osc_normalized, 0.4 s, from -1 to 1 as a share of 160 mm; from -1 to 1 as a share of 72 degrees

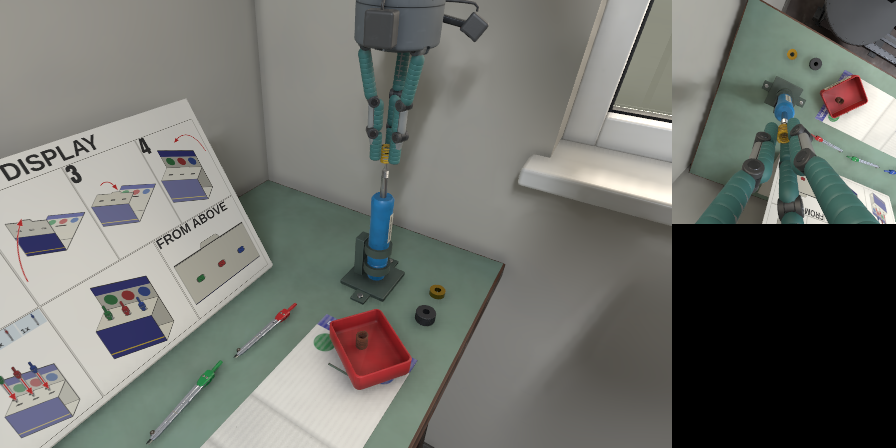R 555 -226 1015, 0 0 -100, -93 37 0, 15. Base. Camera 323 268 1258, 44 -70 -56, -84 -54 2

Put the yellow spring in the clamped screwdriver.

[-0.002, -0.001, -0.033, 0.000, 0.000, 0.000, 0.91, 0.000, 0.000, 0.000]
